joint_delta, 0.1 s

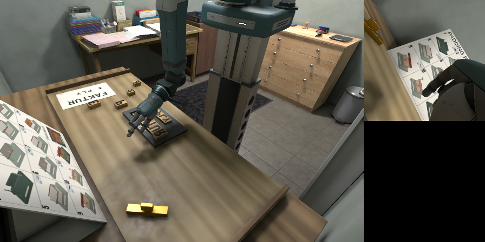R joints -2 75 110 -72 -17, 602 26 80, 51 -16 -84, 85 27 46, 39, tips 15 10 125, 15 84 126, 7 43 74. Torso joints 892. Camera 894 470 534, -60 -51 -62, -67 74 4

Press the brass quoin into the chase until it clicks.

R444513420553478501t500499500m500500500
